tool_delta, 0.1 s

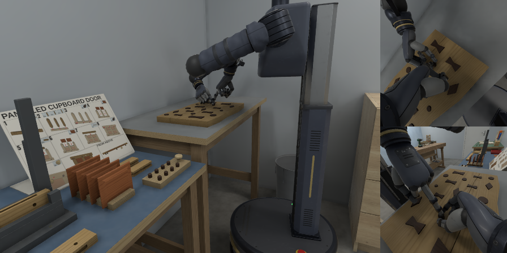R 118 248 1376, 61 76 -22, -32 -1 -95, 6, tips 15 31 125, 15 62 126, 7 43 71, -10 40 64, -21 39 57. L 206 223 1309, 24 94 -23, 69 -34 -64, 8, tips 35 -75 98, 21 -42 64, 4 -154 102, -10 -37 59, -22 -37 54. Base. Camera 1133, -1 27 96, 100 5 0

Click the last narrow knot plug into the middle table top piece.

R500500500500500500502t500498500i500501500m500500501r500500500l500500500 L500500500500500500497t498497497i500501500m500500500r500500500l500500501 B500500500
